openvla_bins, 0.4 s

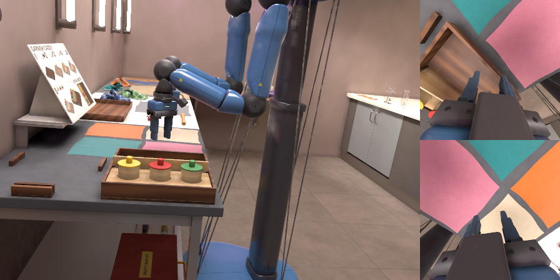R -196 -95 1547, -18 96 21, -84 -26 47, 46. L -172 -16 1267, -10 96 26, 71 -11 69, 46. Base. Camera 1286, 10 -96 -26

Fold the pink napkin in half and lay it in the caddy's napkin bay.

144 140 114 138 80 111 126 141 129 153 122 178 143 124 128 128 128
